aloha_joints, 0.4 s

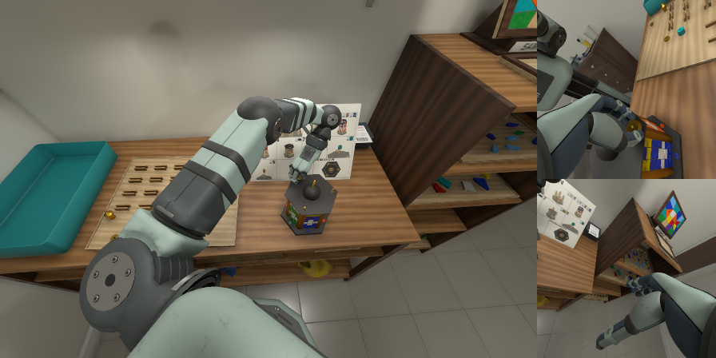R joints 169 53 58 123 79 -21 -25, 405 -253 422, 1 0 -100, 100 0 1, 81, tips 13 -10 103, 18 89 104, 3 90 105, -11 90 102. L joints 108 2 4 50 -55 -99 -129, 509 179 165, 0 -1 -100, 99 -11 0, 17, tips 16 -23 104, 20 -53 105, 5 -54 104, -8 -36 47. Torso joints 738. Base. Head 33 53. Camera 119 39 683, 50 33 -80, 55 -84 0
[1.882, 0.040, 0.064, 0.870, -0.956, -1.722, -2.254, 0.22, 0.016, -0.023, 0.104, 0.020, -0.053, 0.105, 0.005, -0.054, 0.104, -0.008, -0.036, 0.047, 2.957, 0.925, 1.010, 2.155, 1.382, -0.372, -0.428, 1.00, 0.013, -0.010, 0.103, 0.018, 0.089, 0.104, 0.003, 0.090, 0.105, -0.011, 0.090, 0.102, 0.738, 0.000, 0.000, 0.000, 0.578, 0.920]

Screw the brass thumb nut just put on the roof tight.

[1.885, 0.025, 0.050, 0.873, -0.955, -1.724, -2.282, 0.04, 0.013, -0.034, 0.101, 0.019, -0.050, 0.104, 0.005, -0.051, 0.103, -0.009, -0.035, 0.047, 2.956, 0.927, 1.009, 2.158, 1.381, -0.370, -0.426, 1.00, 0.013, -0.010, 0.103, 0.018, 0.089, 0.104, 0.003, 0.090, 0.105, -0.011, 0.090, 0.102, 0.739, 0.000, 0.000, 0.000, 0.577, 0.919]
